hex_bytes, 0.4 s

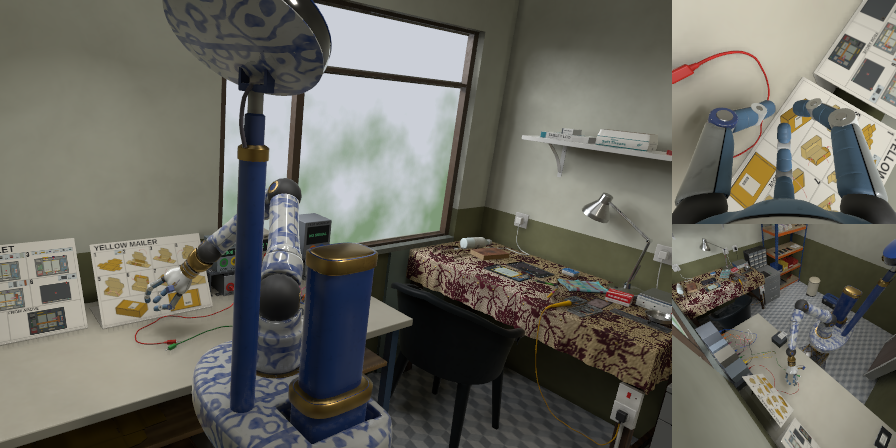R -517 702 1471, -68 74 -2, -63 -57 53, 24, tips 0 -20 146, 18 10 146, -17 10 146. Base. Camera 818, 2 26 97, 100 -9 0

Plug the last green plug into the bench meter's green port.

984381810E1C7AA2F3D4E800800800800800800800800800800800800
